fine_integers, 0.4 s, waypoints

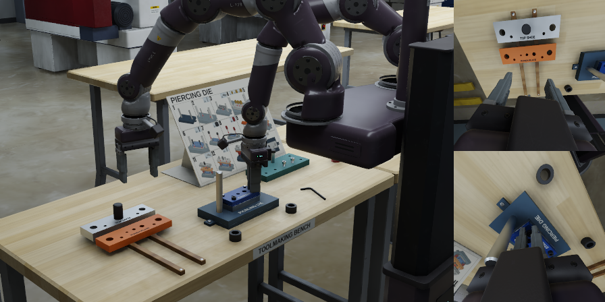R 378 14 69, 0 0 -100, -87 50 0, 12. L 452 359 185, 0 1 -100, -28 -96 -1, 70. Base. Camera -681 1221 736, 66 -68 -33, -72 -69 0
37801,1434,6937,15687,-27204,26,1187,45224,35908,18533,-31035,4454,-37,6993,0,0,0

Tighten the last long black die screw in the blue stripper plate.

37712,1460,6957,12887,-28619,31,2687,45217,35903,18542,-31030,4454,-36,6993,2,14,2
